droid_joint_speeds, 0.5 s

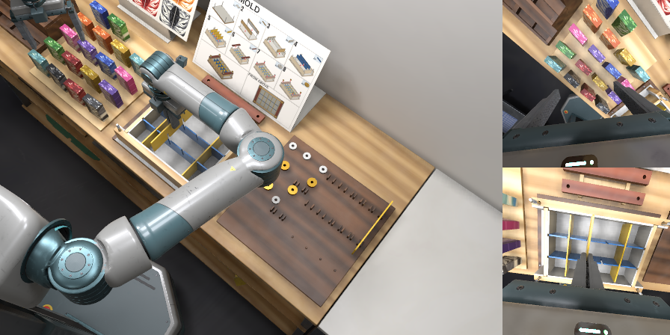R joints 85 30 -88 109 -95 91 91, 559 -98 136, 0 0 -100, -21 -98 0, 3. L joints 91 51 -82 103 -87 98 -87, 599 307 222, 0 0 -100, 64 -76 0, 128. Torso joints 760. Camera 45 -619 1379, 36 19 -91, 47 -88 0

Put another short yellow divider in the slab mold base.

[-0.04, 0.00, -0.02, -0.01, -0.04, -0.02, -0.01, 1.00, 0.00, 0.00, 0.00, 0.00, 0.00, 0.00, 0.00, 0.00, 0.000]
